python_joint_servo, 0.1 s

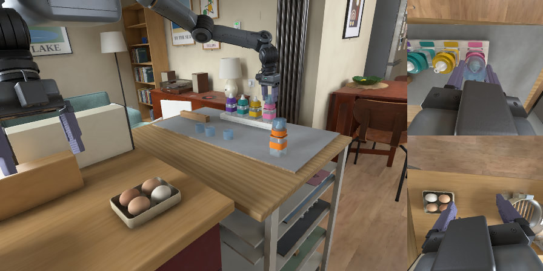R joints -12 -8 20 130 -12 -97 -10, 385 -342 279, 33 -9 -94, -2 -100 9, 94. L joints 29 48 -10 42 -68 -45 112, 453 641 154, 3 11 -99, 92 -40 -2, 48. Torso joints 714. Base. Camera 805 -491 436, -52 77 -37, 84 53 -7
right.servo_j([-0.201, -0.145, 0.351, 2.274, -0.216, -1.689, -0.174])
right.gripper.move(0.094)
left.servo_j([0.511, 0.844, -0.166, 0.725, -1.187, -0.791, 1.956])
left.gripper.move(0.048)
torso.move(0.714)
base.move(0.000, 0.000, 0.000)

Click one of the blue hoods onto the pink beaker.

left.servo_j([0.643, 0.820, -0.177, 0.505, -1.196, -0.773, 1.827])
left.gripper.move(0.039)
